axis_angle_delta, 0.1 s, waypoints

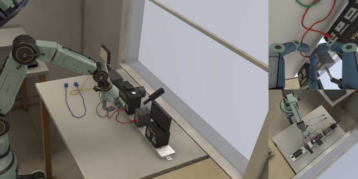R 551 -33 94, 41 4 -91, 91 9 41, 22, tips 0 -19 133, 16 10 133, -17 10 133. Base. Camera 25 -1316 1071, 37 77 -53, 92 -38 10

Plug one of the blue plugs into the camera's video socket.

position: -1.1 2.5 0.2; gripper: 2.2; thumb: 0.0 0.0 0.0; index: 0.1 0.1 0.0; middle: -0.1 0.1 0.0
base: 0.0 0.0 0.0
